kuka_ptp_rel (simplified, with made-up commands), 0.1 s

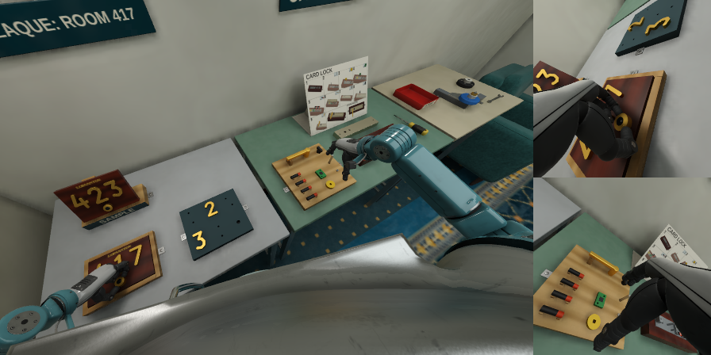R joints -1 49 -3 120 35 -71 26, 412 -355 189, 0 0 -100, 100 0 0, 96, tips 15 -12 123, 21 106 124, 4 106 125. L joints -12 80 -48 100 114 5 -52, 255 416 21, 0 -1 -100, -91 42 -1, 12, tips 17 -27 107, 18 -65 108, 6 -43 69. Torso joints 480. Base. Camera 93 -17 676, 55 -14 -82, -25 -97 0

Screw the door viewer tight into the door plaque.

R: PTP_REL {A1 0.04, A2 -0.02, A3 -0.04, A4 0.03, A5 -0.04, A6 -0.05, A7 0.03}
L: PTP_REL {A1 2.07, A2 0.27, A3 -2.58, A4 0.53, A5 3.84, A6 1.55, A7 -2.06}
L: GRIP(9.3)
L: SET_middle({middle_x 0.0, middle_y 0.0, middle_z -1.0})
